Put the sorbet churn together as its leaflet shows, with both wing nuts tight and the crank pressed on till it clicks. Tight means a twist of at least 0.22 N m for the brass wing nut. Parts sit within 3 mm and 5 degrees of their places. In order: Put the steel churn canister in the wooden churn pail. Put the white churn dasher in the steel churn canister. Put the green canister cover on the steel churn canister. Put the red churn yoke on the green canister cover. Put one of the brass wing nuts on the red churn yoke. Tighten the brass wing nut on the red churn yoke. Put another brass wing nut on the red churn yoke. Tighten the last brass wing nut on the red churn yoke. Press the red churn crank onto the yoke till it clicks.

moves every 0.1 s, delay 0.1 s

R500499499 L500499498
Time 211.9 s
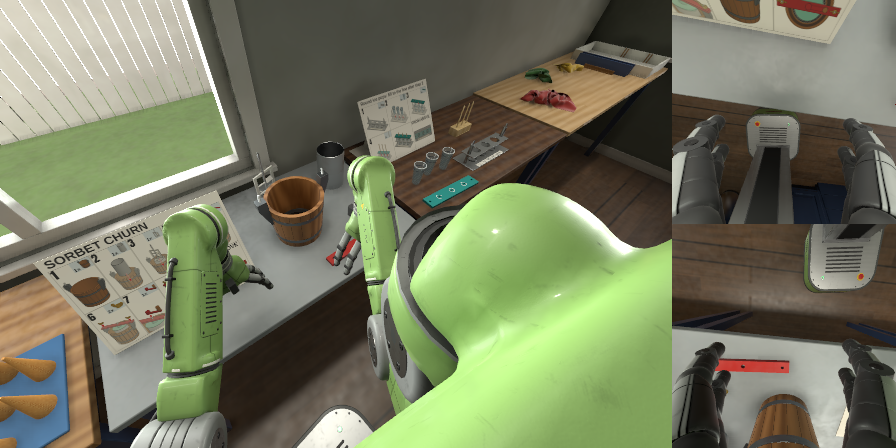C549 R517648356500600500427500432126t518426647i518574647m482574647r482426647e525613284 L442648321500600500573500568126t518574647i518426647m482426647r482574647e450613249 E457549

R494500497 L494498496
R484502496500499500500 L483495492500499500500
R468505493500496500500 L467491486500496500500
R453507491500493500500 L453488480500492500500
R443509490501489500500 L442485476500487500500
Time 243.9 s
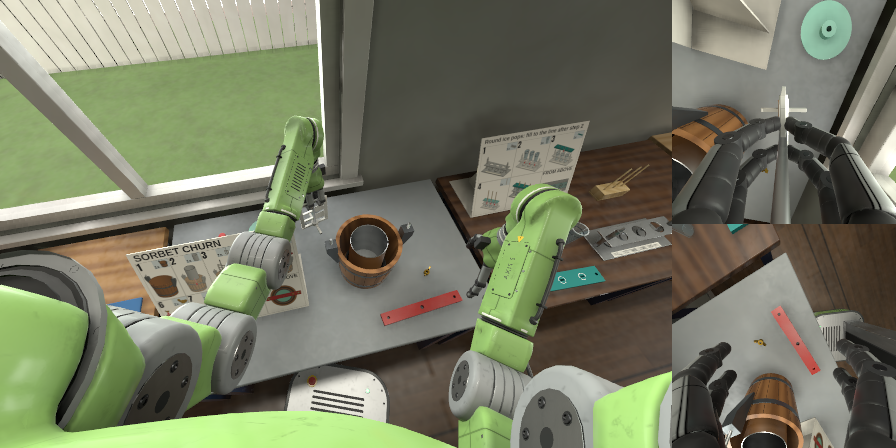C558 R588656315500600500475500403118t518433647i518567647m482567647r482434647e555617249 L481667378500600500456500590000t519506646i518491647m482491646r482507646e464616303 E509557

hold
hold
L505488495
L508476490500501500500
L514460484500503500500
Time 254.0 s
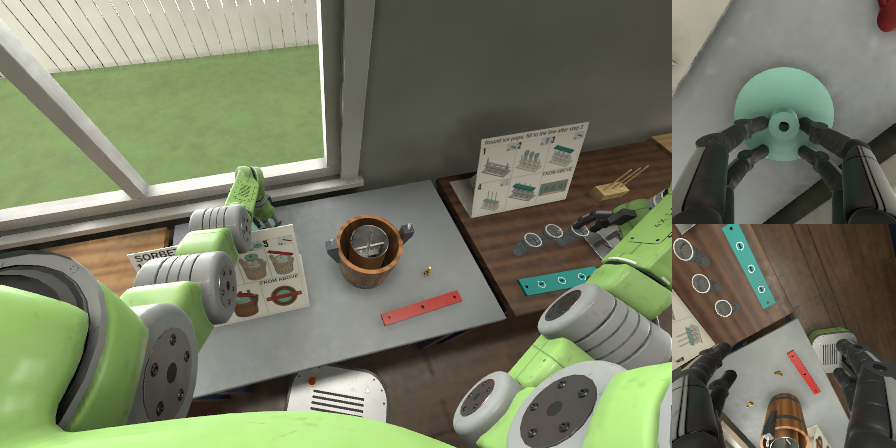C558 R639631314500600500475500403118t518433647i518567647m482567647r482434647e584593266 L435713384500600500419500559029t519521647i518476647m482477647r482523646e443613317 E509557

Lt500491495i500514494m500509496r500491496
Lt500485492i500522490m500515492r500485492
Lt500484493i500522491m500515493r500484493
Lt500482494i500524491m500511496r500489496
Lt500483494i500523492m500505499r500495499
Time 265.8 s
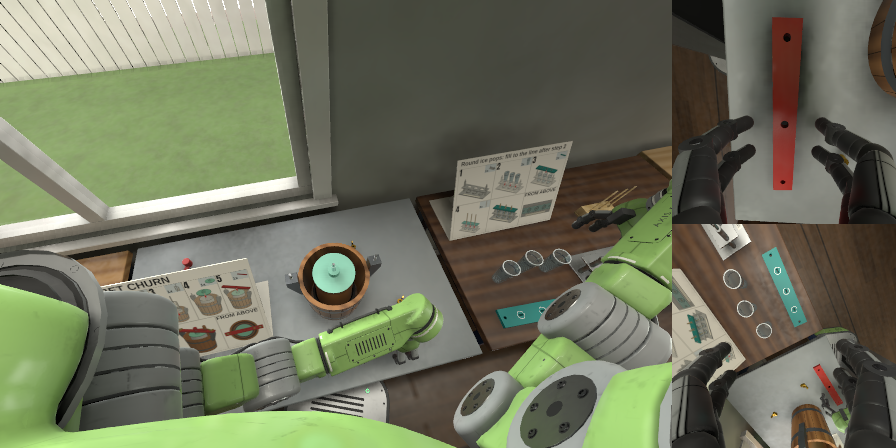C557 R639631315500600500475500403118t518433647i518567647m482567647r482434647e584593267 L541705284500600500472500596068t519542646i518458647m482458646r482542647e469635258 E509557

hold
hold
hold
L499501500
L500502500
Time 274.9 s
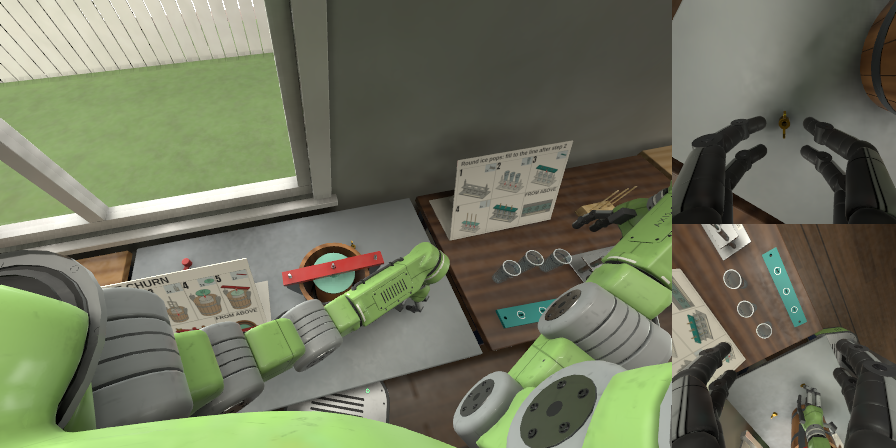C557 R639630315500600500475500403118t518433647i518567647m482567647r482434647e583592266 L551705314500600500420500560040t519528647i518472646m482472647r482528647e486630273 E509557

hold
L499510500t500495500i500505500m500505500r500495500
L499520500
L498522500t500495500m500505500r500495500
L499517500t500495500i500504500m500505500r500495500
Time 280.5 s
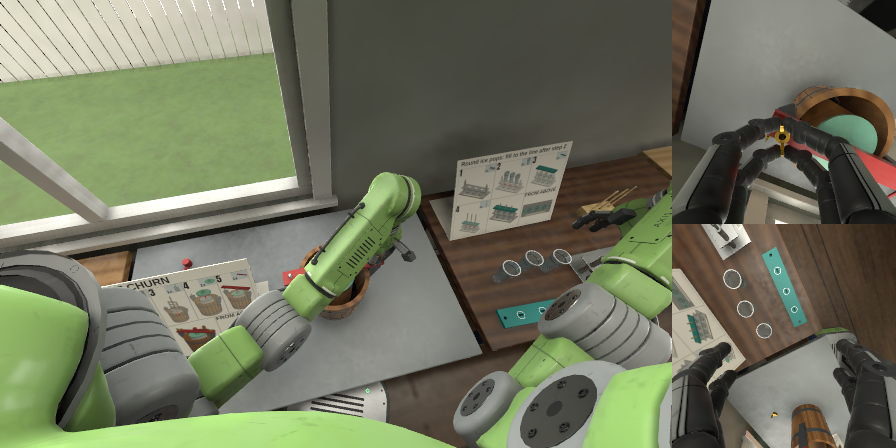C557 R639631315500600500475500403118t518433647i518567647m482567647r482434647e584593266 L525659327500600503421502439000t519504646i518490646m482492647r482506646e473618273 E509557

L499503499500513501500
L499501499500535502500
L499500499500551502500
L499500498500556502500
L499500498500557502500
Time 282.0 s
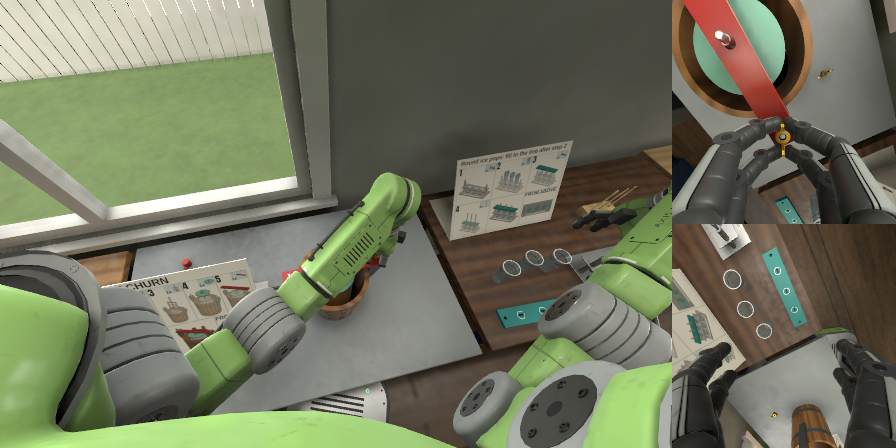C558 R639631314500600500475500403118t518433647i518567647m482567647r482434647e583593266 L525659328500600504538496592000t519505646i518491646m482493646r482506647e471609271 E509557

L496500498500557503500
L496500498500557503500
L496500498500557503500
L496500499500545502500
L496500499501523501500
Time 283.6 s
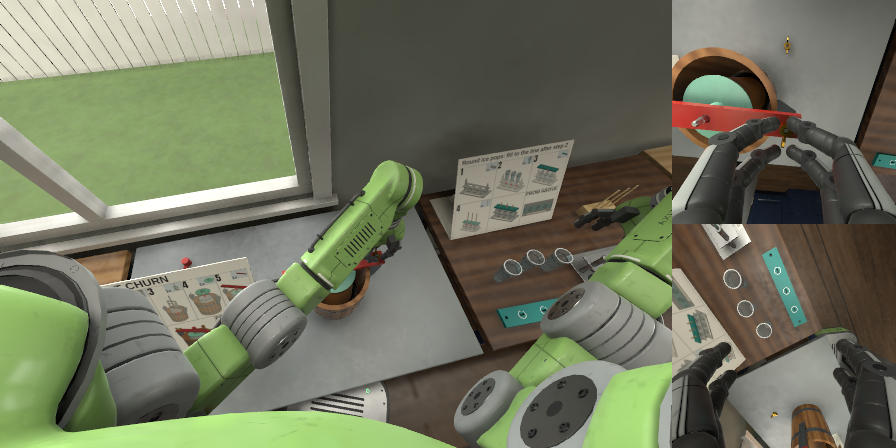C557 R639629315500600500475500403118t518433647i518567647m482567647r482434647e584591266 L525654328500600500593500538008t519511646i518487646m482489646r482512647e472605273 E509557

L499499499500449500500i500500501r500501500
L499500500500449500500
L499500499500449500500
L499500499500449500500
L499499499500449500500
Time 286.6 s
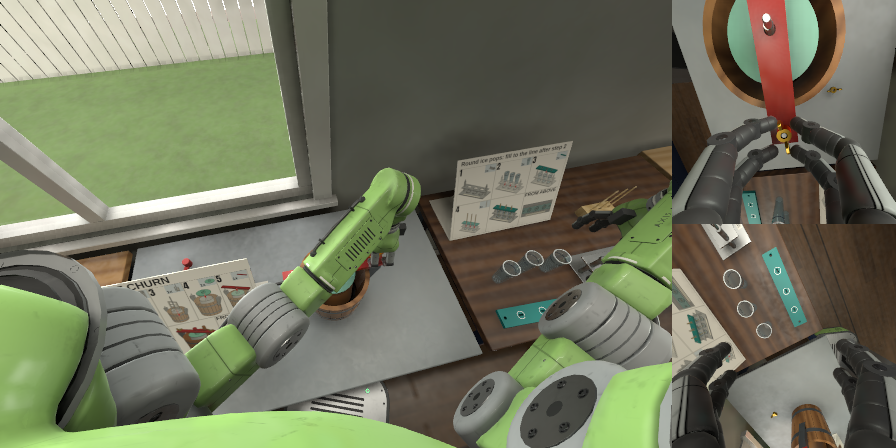C557 R639631315500600500475500403118t518433647i518567647m482567647r482434647e583592266 L526659328500600499503501600013t519514646i518485647m482486646r482515647e472610273 E509557

L499499499501558500500i500503499e501501501
L499499499500558500500r500497499
L499499499500557500500
L498499499500557500500r500497499
L499499499500557500500
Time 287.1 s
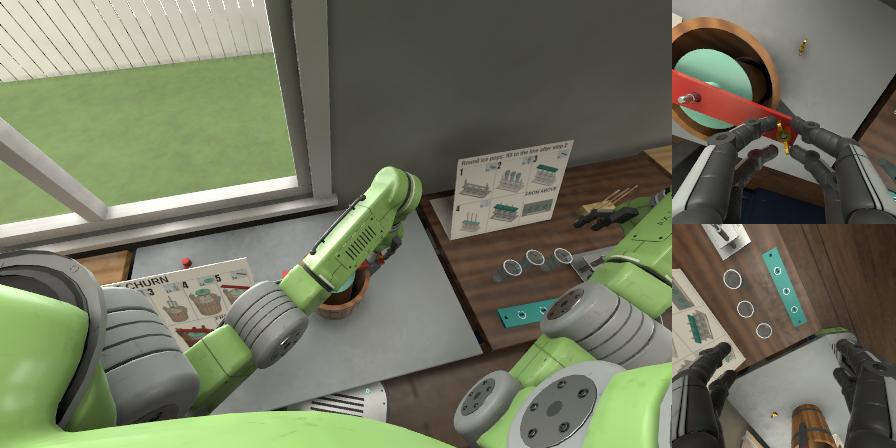C557 R639630315500600500475500403118t518433647i518567647m482567647r482434647e583591266 L526658328500600500588500547013t519514646i518485647m482486646r482514647e472607273 E509557

L499498499500552499500
L499492499500526499500i500503500
L498486500500495500500
L499489499500468500500
L499495499500452500500i500500499r500501500
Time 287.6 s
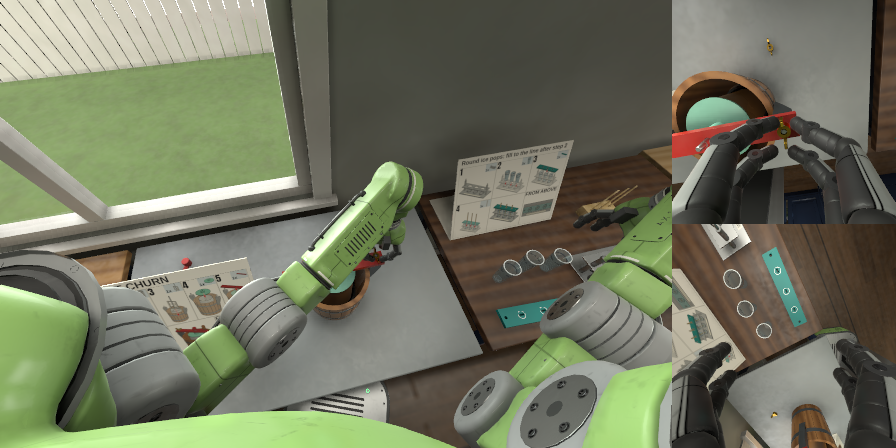C557 R639630315500600500475500403118t518433647i518567647m482567647r482434647e584592266 L526655328500600500600500506010t519514646i518488647m482486646r482512646e472603273 E509557

L498499499500444500500i500498500
L499499499500443500500
L499500499500443500500
L499500499500443500500
L499500499500443500500
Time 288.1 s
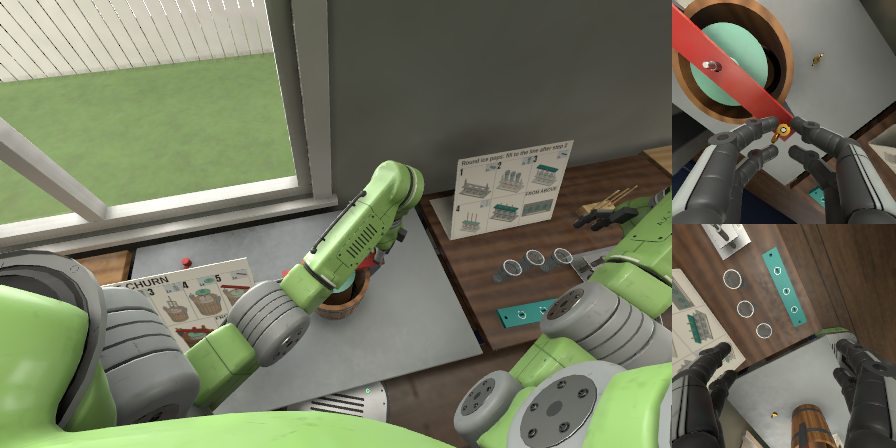C557 R639630315500600500475500403118t518433647i518567647m482567647r482434647e583592266 L526654328500600500548500588011t519514646i518486646m482486646r482513646e473608273 E509557

L499499499500443500500
L499499499500443500500
L498500499500443500500
L499500499500443500500e502505502
L499500499500443500500e501500501
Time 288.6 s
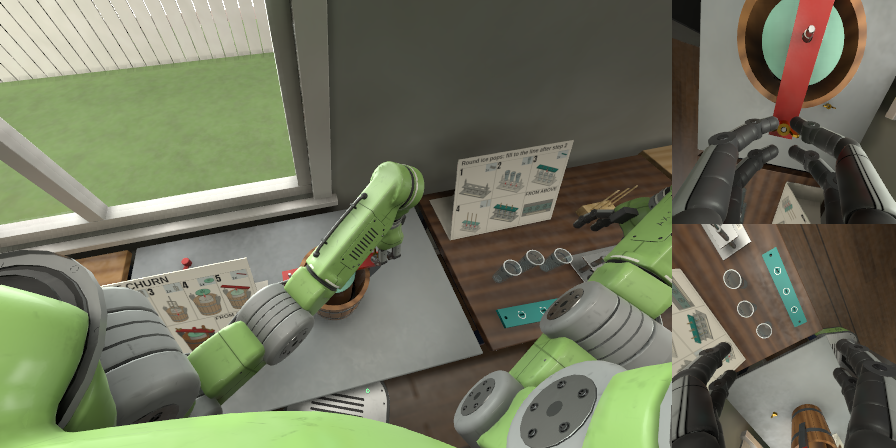C557 R639630315500600500475500403118t518433647i518567647m482567647r482434647e583592266 L526654328500600500448500586012t519514646i518486646m482486646r482513646e474614275 E509557

L499499499500443500500e501499501
L498499499500443500500e500500501
L498499499500443499500e500499501
L499500499500447499500e500500501
L499500499500466500500
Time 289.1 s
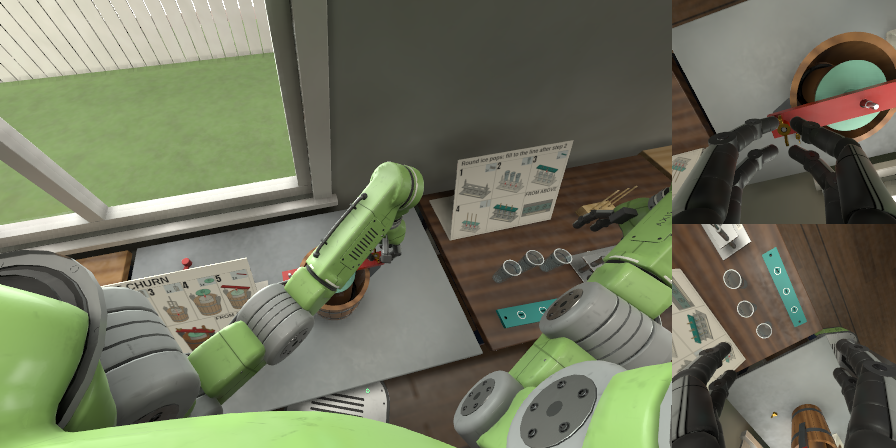C557 R639630315500600500475500403118t518433647i518567647m482567647r482434647e583592266 L526655328500600500400500499012t519514646i518486646m482486646r482513646e474614275 E509557

hold
hold
hold
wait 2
L498497499
hold
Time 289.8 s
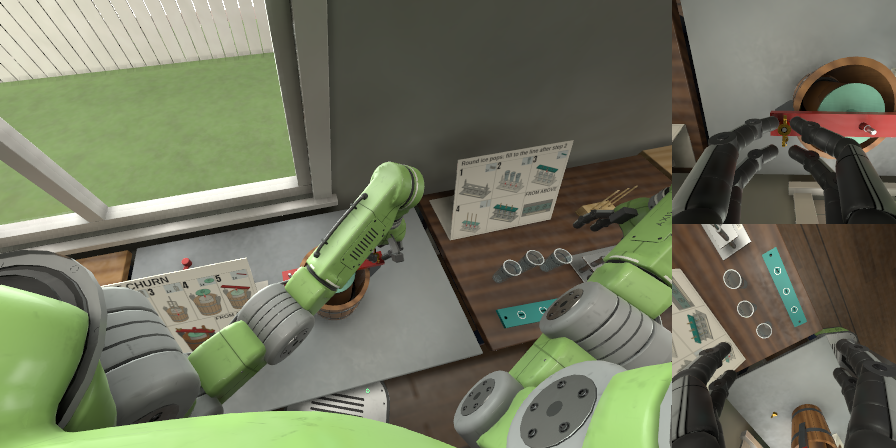C557 R639630315500600500475500403118t518433647i518567647m482567647r482434647e583592266 L526655328500600500402500479012t519514646i518486646m482486646r482513646e474614275 E509557

L499498499
hold
hold
L498507499
L498514499500505500500
L499512499500525500500
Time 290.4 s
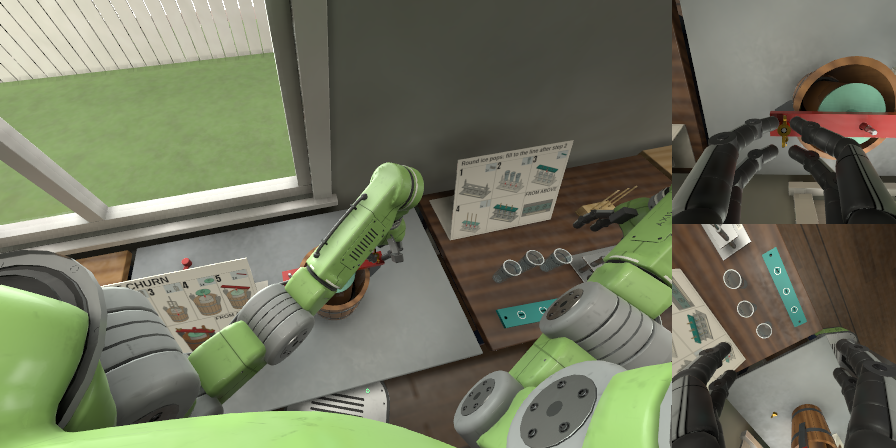C557 R639630315500600500475500403118t518433647i518567647m482567647r482434647e583592266 L526656328500600500402500480012t519514646i518486646m482486646r482513646e474615275 E509557

L499503499500545499500
L499500499500555499500
L498499499500557500500e498487498
L499499499500558500500r500499500
L499500499500557500500
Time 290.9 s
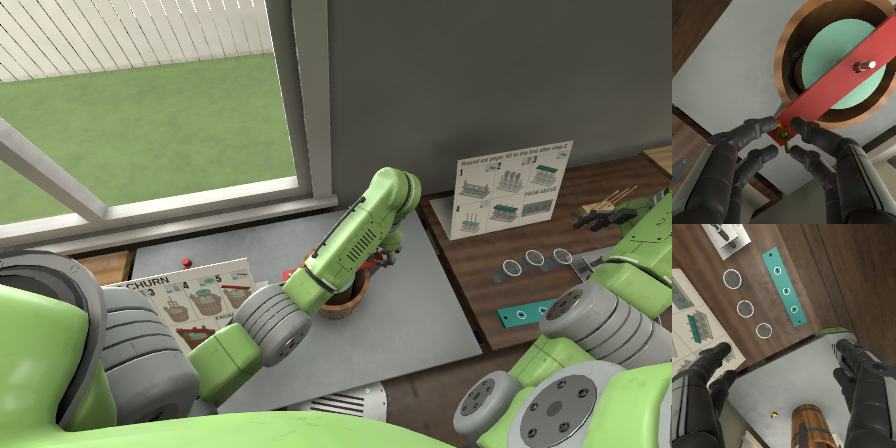C557 R639631315500600500475500403118t518433647i518567647m482567647r482434647e583592266 L526659328500600500421500561013t519514646i518484647m482486646r482515646e473614274 E509557

L499500499500557500500i500502499
L498499499500557500500
L498499499500557499500i500503499r500498500e499498499
L498499499500557499500
L499499499501557500500e501500500
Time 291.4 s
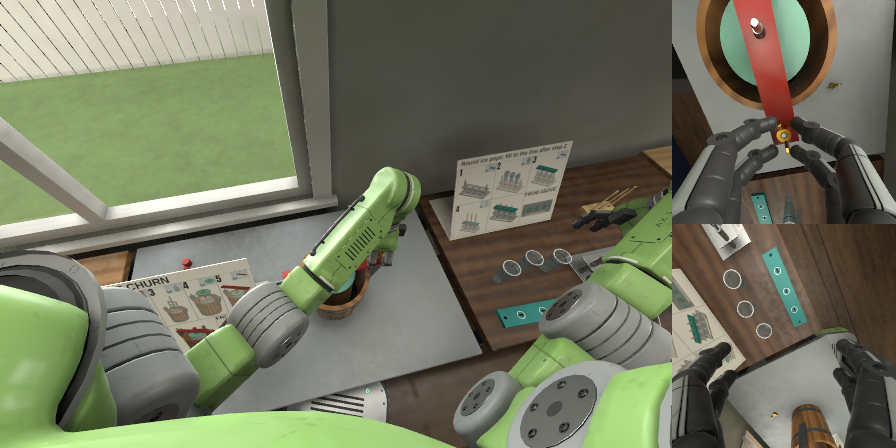C557 R639630315500600500475500403118t518433647i518567647m482567647r482434647e583592266 L526658328500600499513501599013t519514646i518485647m482486646r482515647e472609273 E509557

L499499499501557500500e501501501
L499499499500557500500i500503499r500498499e501502501
L499499499500558500500r500497499e501500501
L499500499500558500500
L499498499500552500500
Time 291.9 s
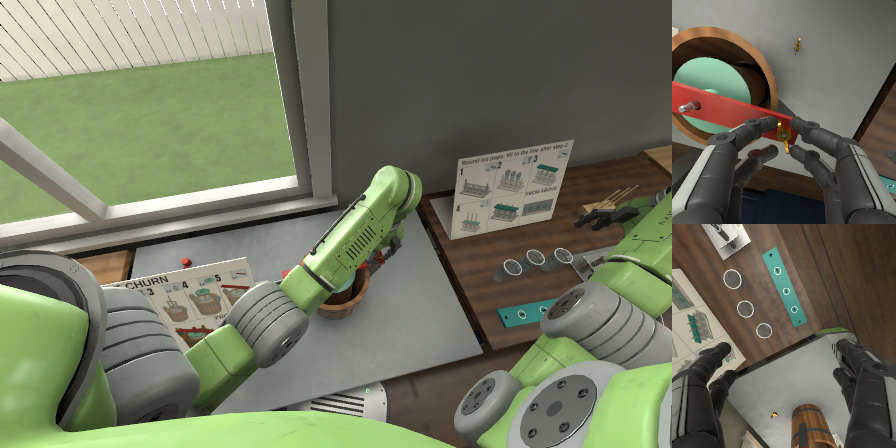C557 R639629315500600500475500403118t518433647i518567647m482567647r482434647e584591266 L526658328500600500592500539012t519514646i518485647m482486646r482515647e472608273 E509557

L499492499500526499500i500503499
L498486499500495499500
L498489499500468500500
L499495499500451500500i500500501r500501500
L499499499500444500500i500498501
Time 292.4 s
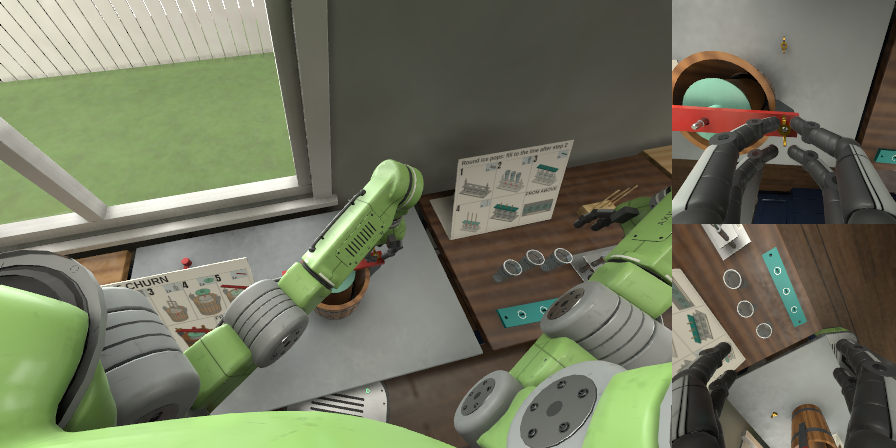C557 R639629315500600500475500403118t518433647i518567647m482567647r482434647e584591266 L526654328500600500594500535010t519514646i518488646m482486646r482512646e472606273 E509557

L499500499500443500500
L499500499500443500500
L499499499500443500500
L499499499500443500500
L498500499500443500500e502505503
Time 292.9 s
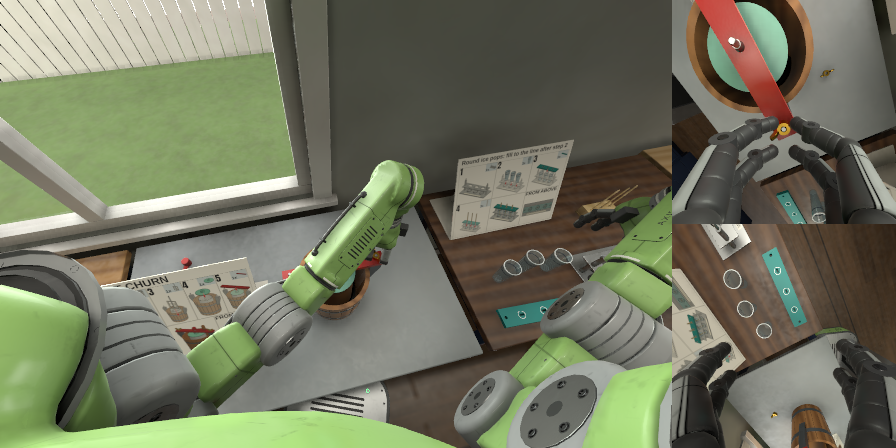C557 R639629315500600500475500403118t518433647i518567647m482567647r482434647e583591266 L526654328500600500517500599012t519514646i518486647m482486646r482514646e473612274 E509557

L499500499500443500500
L499499499500443500500e501501502
L499499499500444500500e501499501
L498500499500443500500e500498501
L498500499500443500500e501501501
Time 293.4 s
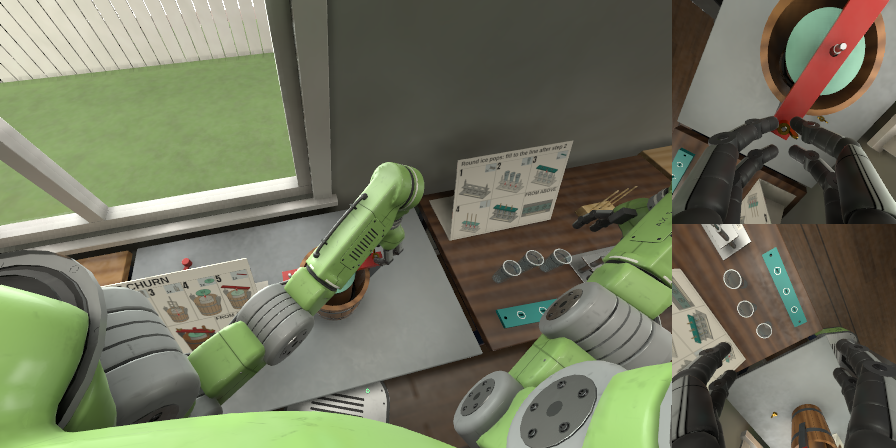C557 R639630315500600500475500403118t518433647i518567647m482567647r482434647e583592266 L526655328500600500424500565012t519514646i518486647m482486646r482514646e474614275 E509557

L499499499500443499500e501500501
L499499499500443499500e501500501
L499499499500447500500e501499501
L499500499500466500500
hold
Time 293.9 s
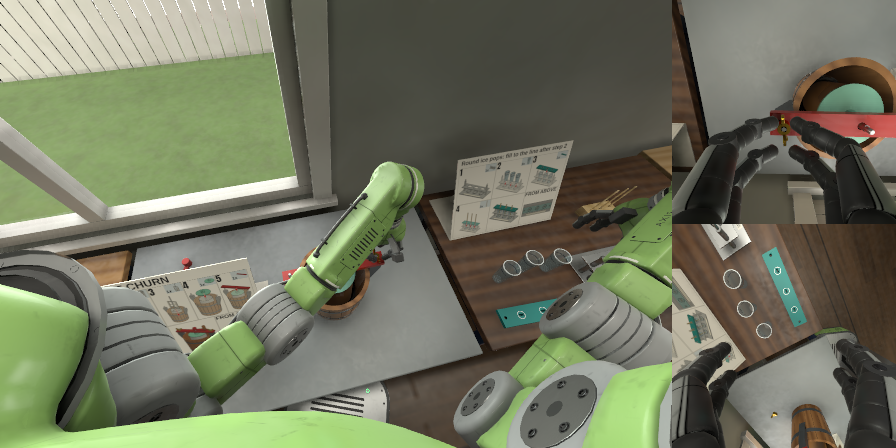C557 R639630315500600500475500403118t518433647i518567647m482567647r482434647e583592266 L526654328500600500404500472012t519514646i518486647m482486646r482514646e474614275 E509557

hold
L498499499
L498500499
L499507499500501500500
L499514499500506500500
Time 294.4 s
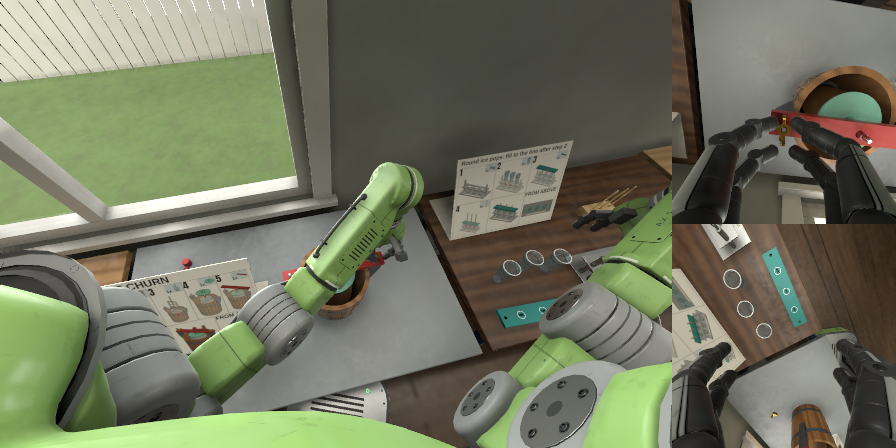C557 R639630315500600500475500403118t518433647i518567647m482567647r482434647e583592266 L526655328500600500405500468012t519514646i518486647m482486646r482514646e474615275 E509557

L499511499500525500500
L499504499500545500500e498492498
L499499499500555499500e498487498
L498499499500557499500
L498499499500557500500
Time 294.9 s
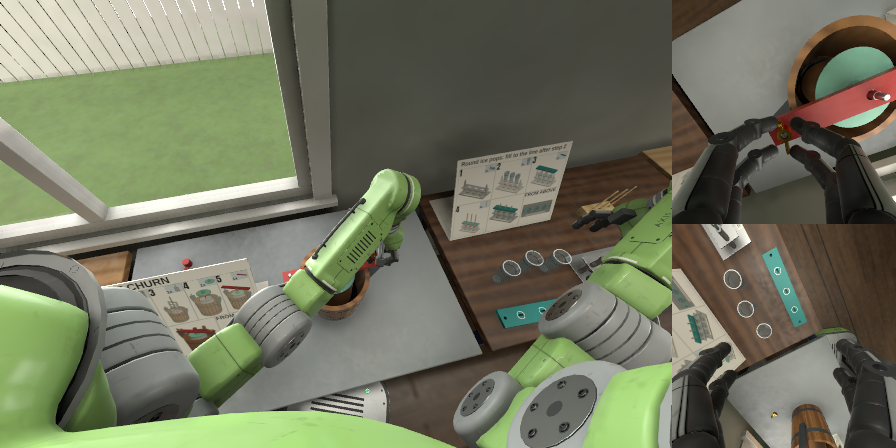C557 R639631315500600500475500403118t518433647i518567647m482567647r482434647e583592266 L526659328500600500405501532013t519514646i518485647m482486646r482515647e473614274 E509557

L499500499501557500500
L499500499500557500500i500502499
L499499499500557500500
L499499499500557500500i500502499r500498499e500497500
L499499499501557500500
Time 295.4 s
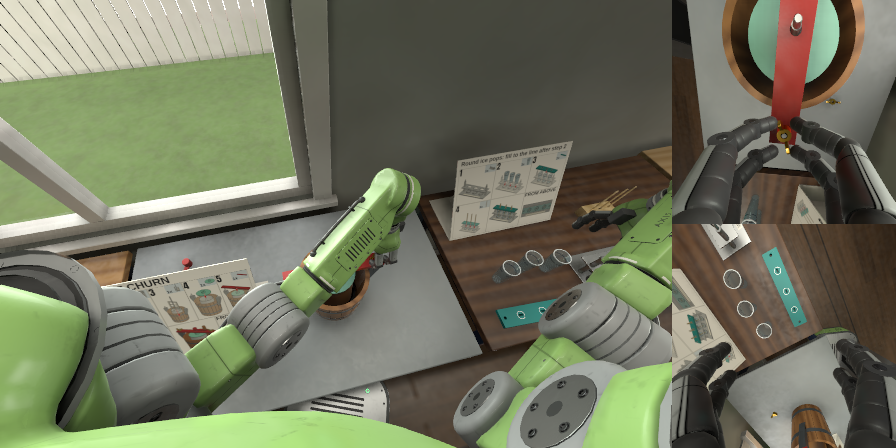C557 R639631315500600500475500403118t518433647i518567647m482567647r482434647e583592266 L526659328500600500480500598013t519514646i518485647m482486646r482515647e472609273 E509557

L499499499500557500500i500503499r500497499e500500501
L499499499500557500500e501501501
L499499499500557500500r500497500e501502501
L498499499500558500500e500501501
L498499499500558500500
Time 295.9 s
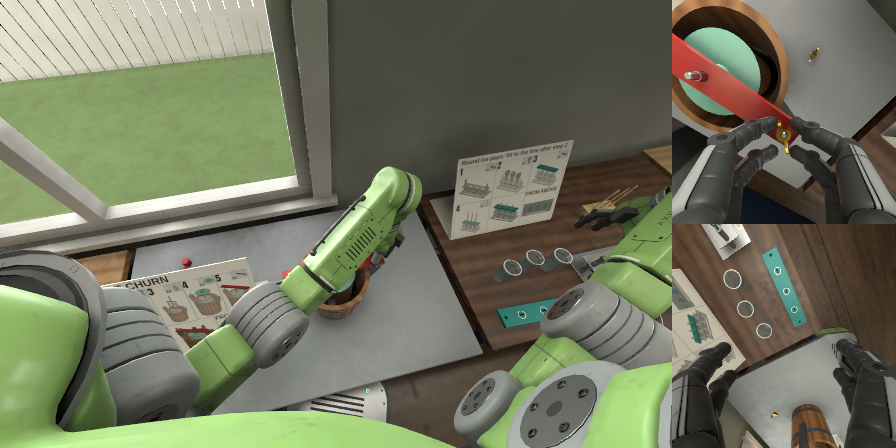C557 R639630315500600500475500403118t518433647i518567647m482567647r482434647e584591266 L526658328500600500575500566012t519514646i518485647m482486646r482514647e472608273 E509557

L499498499500552499500
L499492499500526499500
L498487499500495500500r500498499
L498489500500468500500i500503499
L499495499500451500500i500500501r500501500
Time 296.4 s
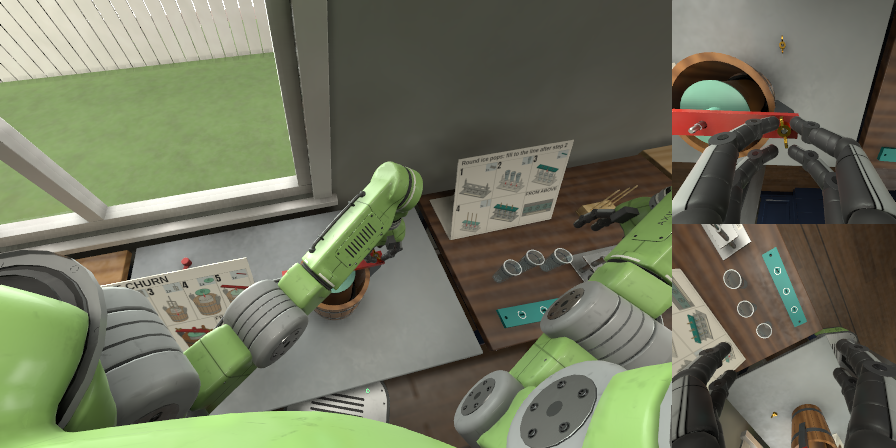C557 R639629315500600500475500403118t518433647i518567647m482567647r482434647e584591266 L526655328500600500596500529011t519514646i518487646m482486646r482512646e472606273 E509557

L499499499500444500500
L499500499500443500500i500498500
L499500499500443500500i500499500
L499499499500443500500
L499499499500443500500
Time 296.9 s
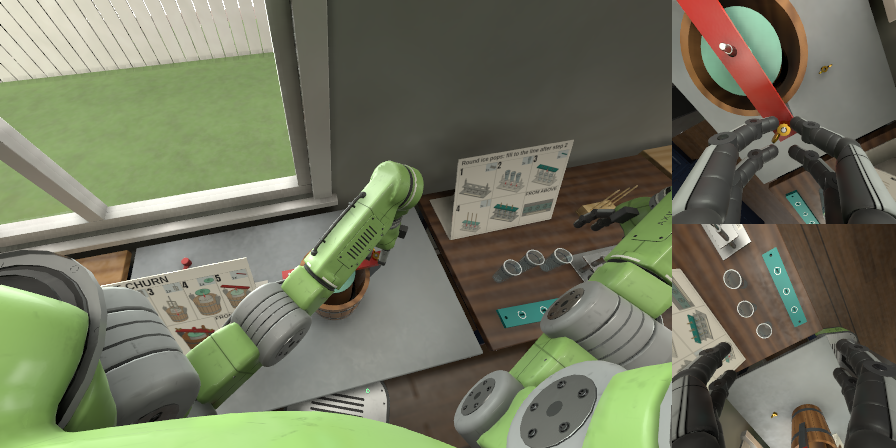C557 R639630315500600500475500403118t518433647i518567647m482567647r482434647e583591266 L526654328500600500526500597012t519514646i518486647m482486646r482513647e473611274 E509557

L499500499500443500500e502505503
L499500499500443500500
L498499499500443500500e501502502
L498499499500443500500e501500501
L499500499500443500500e501498501
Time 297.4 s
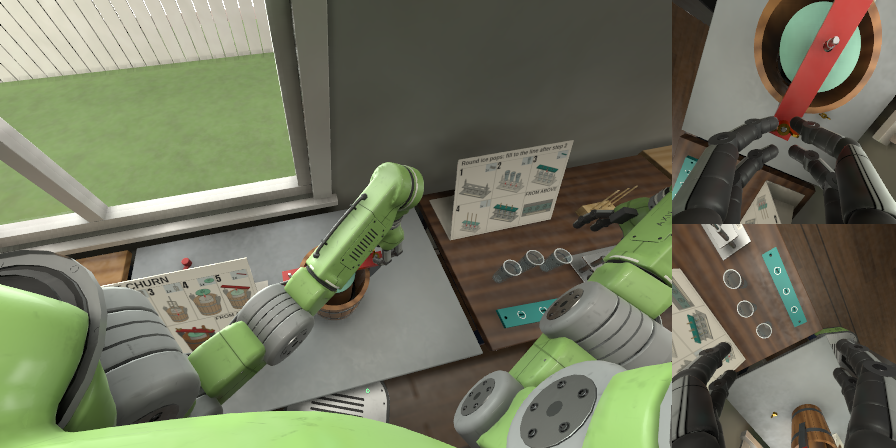C557 R639630315500600500475500403118t518433647i518567647m482567647r482434647e583592266 L526655328500600500430500571012t519514646i518486647m482486646r482513647e474615275 E509557

L499500499500443500500e501500501
L499499499500444499500e500500501
L499499499500443499500e500500501
L498499499500447500500e500500501
L498500499500466500500
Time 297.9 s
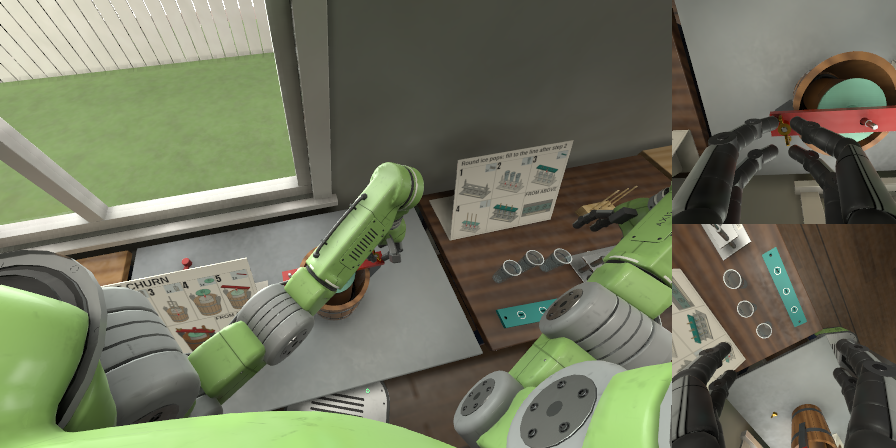C557 R639630315500600500475500403118t518433647i518567647m482567647r482434647e583592266 L526655328500600500403500476012t519514646i518486647m482486646r482513647e474615275 E509557

L499500499500487500500
hold
hold
L499507499500502499500
L498513499500506499500
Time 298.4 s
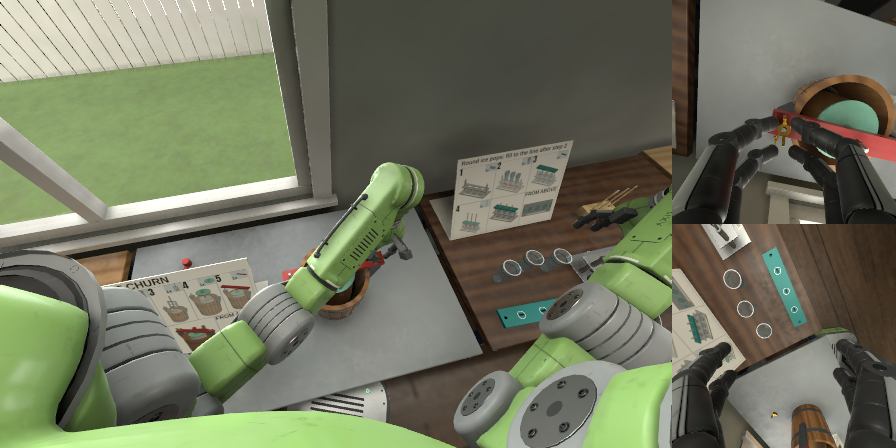C557 R639630315500600500475500403118t518433647i518567647m482567647r482434647e583592266 L526655328500600500410500457012t519514646i518486647m482486646r482513647e474615275 E509557

L498510499500525500500
L499503500500545500500
L499500499500555500500
L499500499500557500500e498487498
L499500499500557500500
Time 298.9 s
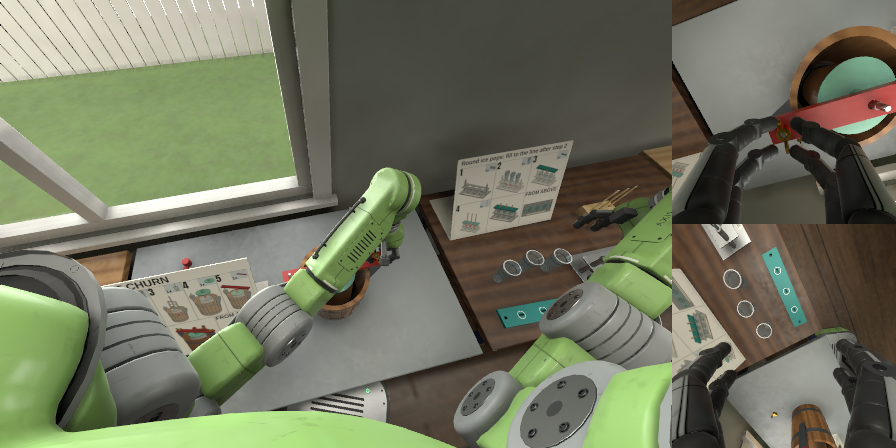C557 R639630315500600500475500403118t518433647i518567647m482567647r482434647e583592266 L526659328500600500402500521013t519514646i518485647m482486646r482515647e473615274 E509557

L498499499500557500500
L498499498500557499500
L499499499500557499500i500502499
L499500499501557500500r500498499
L498500499501557500500e500499500
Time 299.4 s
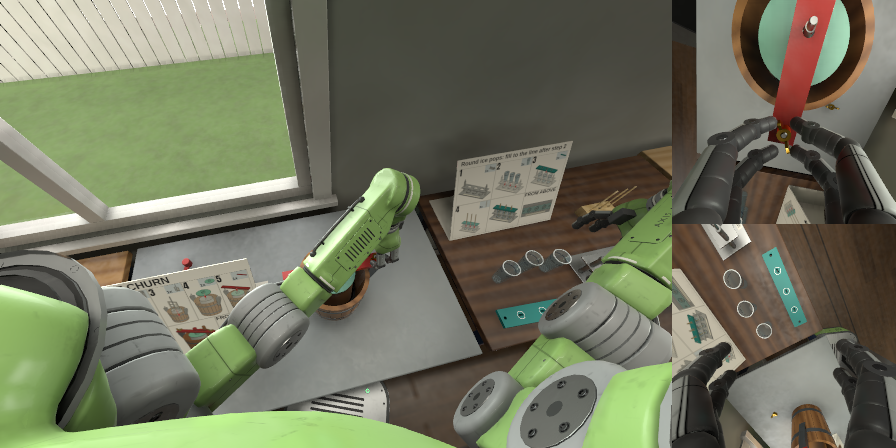C557 R639631315500600500475500403118t518433647i518567647m482567647r482434647e583592266 L526659328500600499469501595013t519514646i518485647m482486646r482515647e472610273 E509557

L498499499500557500500i500503499
L499499499500557500500r500498499e501501502
L499499499500558500500e501502501
L499499499500558500500i500503499
L499499499500557500500
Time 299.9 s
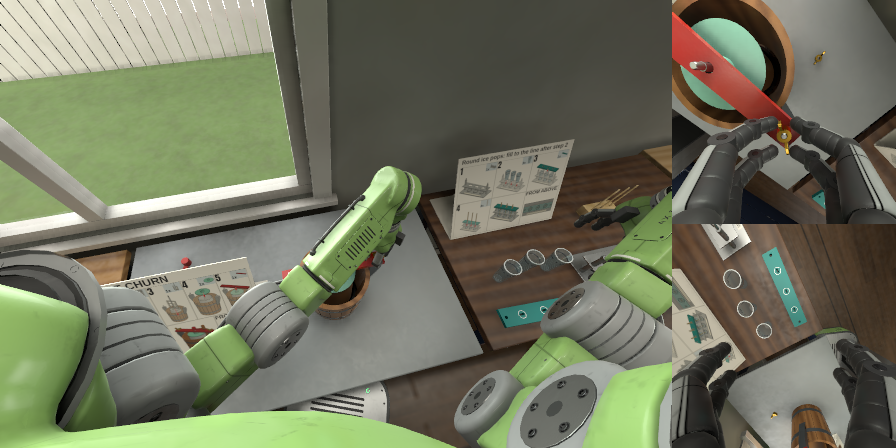C557 R639629315500600500475500403118t518433647i518567647m482567647r482434647e584591266 L526658328500600500567500574012t519514646i518486647m482486646r482514646e472608273 E509557

L499498499500552499500
L499491499500526499500
L498486499500495500500r500498500
L499489499500468500500
L499496499500452500500i500500501r500500501
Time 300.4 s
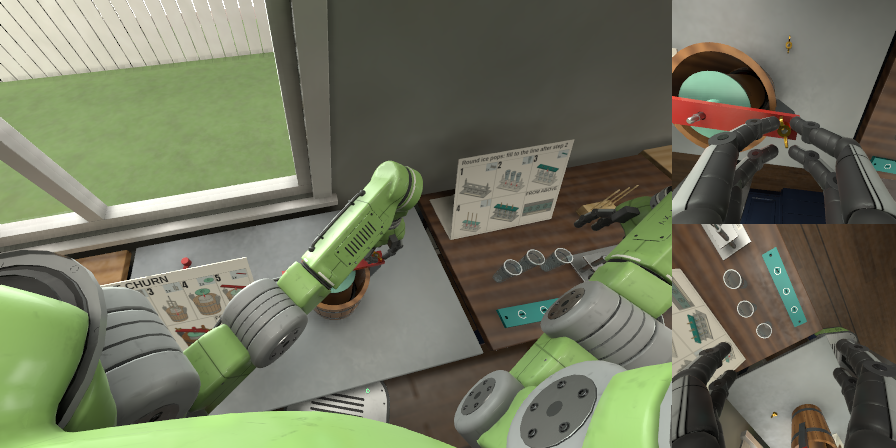C557 R639629315500600500475500403118t518433647i518567647m482567647r482434647e584591266 L526654328500600500592500540010t519514646i518487646m482486646r482513646e472604273 E509557

L499499499500444500500i500499500r500501500
L499499500500443500500i500499500r500501500
L498500500500443500500i500499500
L498500499500443500500
L499499499500443500500
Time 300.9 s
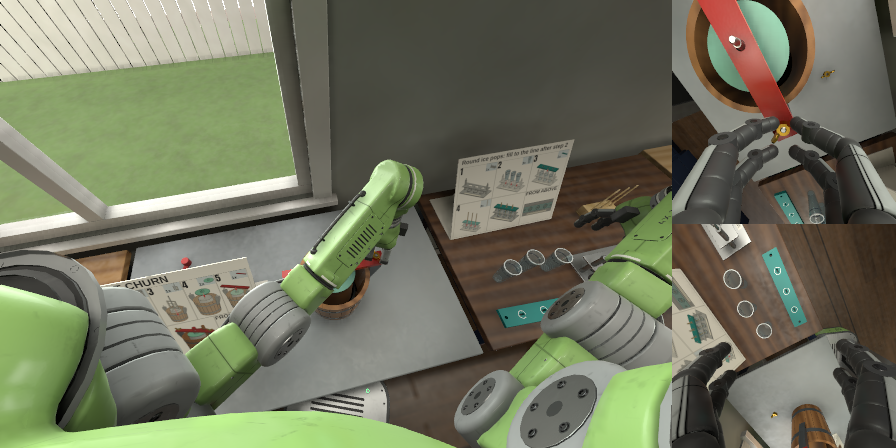C557 R639629315500600500475500403118t518433647i518567647m482567647r482434647e584591266 L526654328501600500515500599011t519514646i518487646m482486646r482514647e473610274 E509557

L499499499500443500500
L499500499500443500500e502504502
L499500499500443500500
L499500499499443500500e501501502
L498500499500443500500e501500501
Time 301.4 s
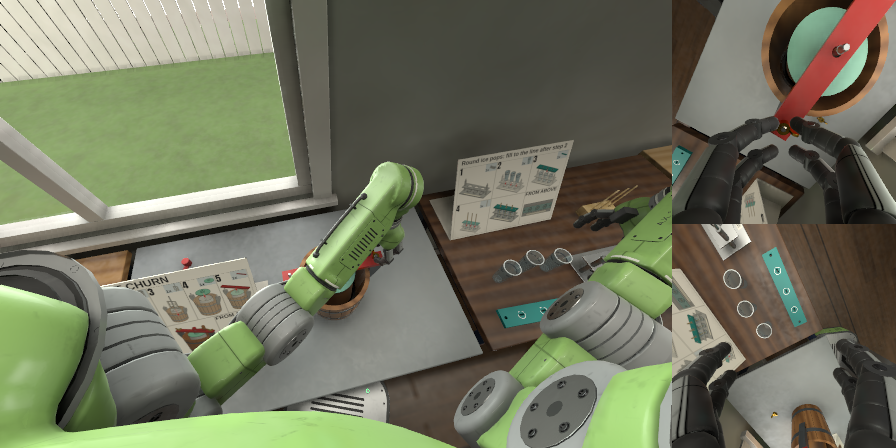C557 R639630315500600500475500403118t518433647i518567647m482567647r482434647e583592266 L526655328500600500422500562011t519514646i518486646m482486646r482514647e474614275 E509557

L498499499500443500500e500499501
L499499498500443500500e500500501
L499499499500443500500e501500501
L499500499500447500500e501501501
L499500499500466499500
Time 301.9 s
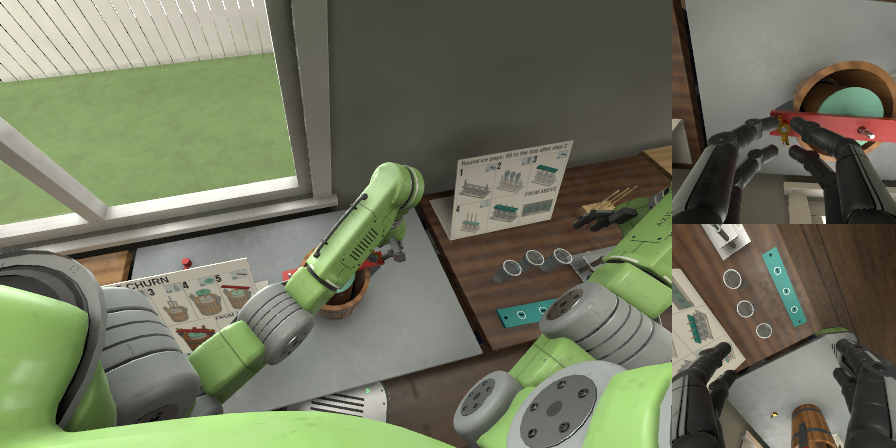C557 R639630315500600500475500403118t518433647i518567647m482567647r482434647e583592266 L526655328500600500407500465011t519514646i518486646m482486646r482514647e474615275 E509557

hold
hold
L498499499
L498500499500500500500
L499507499
L499513499500504500500
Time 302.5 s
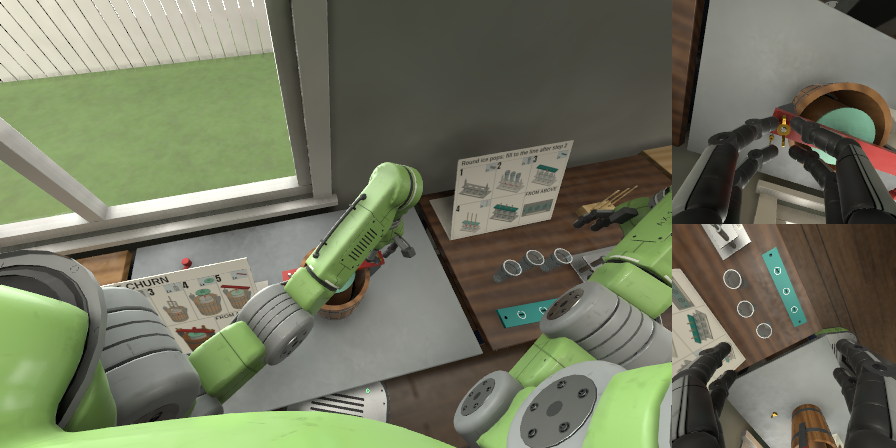C557 R639630315500600500475500403118t518433647i518567647m482567647r482434647e583592266 L526655328500600500416500446011t519514646i518486646m482486646r482514647e474615275 E509557

L499510499500523500500
L499503500501544500500
L499500499501555500500
L498499499500557500500
L498499499500557500500e498487499
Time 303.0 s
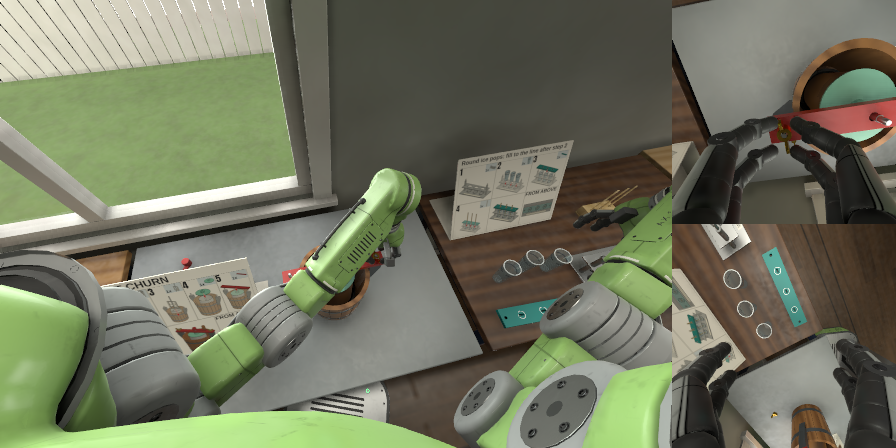C557 R639630315500600500475500403118t518433647i518567647m482567647r482434647e583592266 L526659328500600500400500507012t519514646i518485647m482486646r482515647e473615274 E509557

L499500499500557500500
L499500499500557500500
L498500499500558500500
L498499499500558500500i500502499r500498499
L498499499500557500500i500503499e500498500
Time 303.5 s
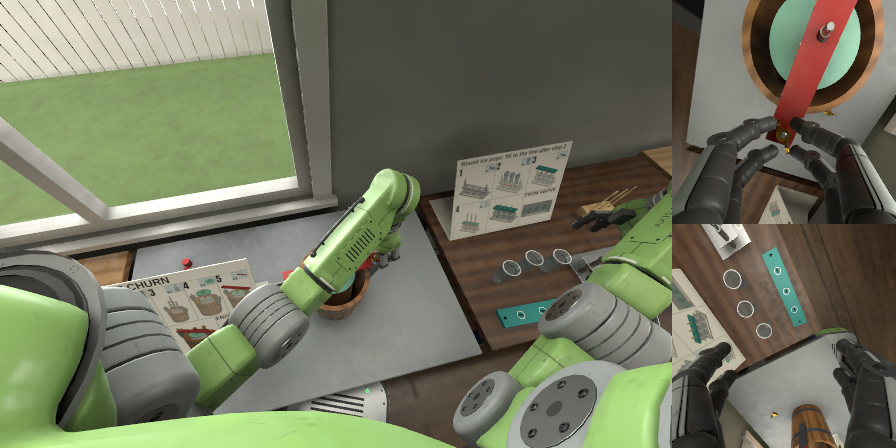C557 R639631315500600500475500403118t518433647i518567647m482567647r482434647e583592266 L526660328500600500457500590013t519514646i518484647m482486646r482515647e472610273 E509557

L499499499500557500500
L499499499500557499500e500500500
L499499499500557499500i500503500r500498500
L499499499501557500500
L499499499501557500500i500503499
